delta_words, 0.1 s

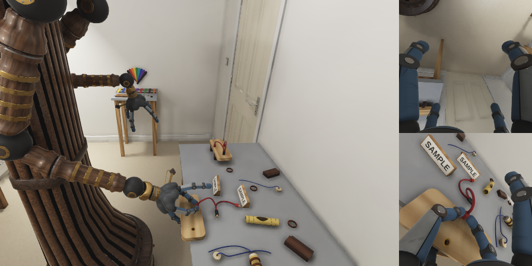R 24 707 690, 88 45 16, 18 0 -98, 10, tips 0 -14 178, 115 0 177, 0 15 178, -115 0 177. L -344 567 1290, 19 94 29, -94 8 34, 195, tips 0 110 179, 110 0 179, 0 -110 179, -110 0 179. Base. Camera 757, 3 45 89, 100 -6 0

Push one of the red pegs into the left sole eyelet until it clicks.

R right 4 down 1 away 1 tipaway 1 tipright 10 close 10t500507496i501500500m500491495 L right 0 tipaway 0m500500500 B500500500
